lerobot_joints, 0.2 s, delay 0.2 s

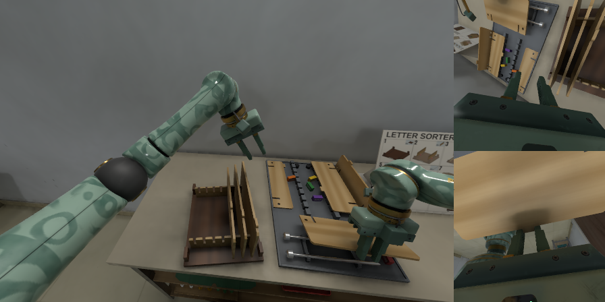R joints 104 76 -115 119 -113 104 -164, 315 -358 883, -39 6 -92, -15 -99 -1, 21. L joints 81 -2 -49 67 114 -117 -82, 541 -88 1033, -8 -50 -86, -2 87 -50, 34. Torso joints 294. Base. Head 0 39. Camera 170 0 1340, 78 0 -63, 0 -100 0
{"right_j1.pos": 104.1, "right_j2.pos": 76.2, "right_j3.pos": -114.9, "right_j4.pos": 118.6, "right_j5.pos": -113.4, "right_j6.pos": 104.4, "right_j7.pos": -164.2, "right_grip.pos": 19, "left_j1.pos": 81.1, "left_j2.pos": -1.5, "left_j3.pos": -48.8, "left_j4.pos": 67.3, "left_j5.pos": 114.3, "left_j6.pos": -117.2, "left_j7.pos": -82.0, "left_grip.pos": 31, "t1.pos": 293.8, "forward.pos": 0.0, "left.pos": 0.0, "turn_left.pos": 0.0, "pan.pos": 0.1, "tilt.pos": 39.0}

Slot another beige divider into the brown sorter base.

{"right_j1.pos": 105.3, "right_j2.pos": 72.2, "right_j3.pos": -112.6, "right_j4.pos": 113.3, "right_j5.pos": -107.3, "right_j6.pos": 109.6, "right_j7.pos": -162.7, "right_grip.pos": 0, "left_j1.pos": 81.0, "left_j2.pos": -1.5, "left_j3.pos": -48.8, "left_j4.pos": 67.4, "left_j5.pos": 114.2, "left_j6.pos": -117.1, "left_j7.pos": -82.0, "left_grip.pos": 31, "t1.pos": 293.9, "forward.pos": 0.1, "left.pos": -0.1, "turn_left.pos": 0.0, "pan.pos": 0.1, "tilt.pos": 39.0}
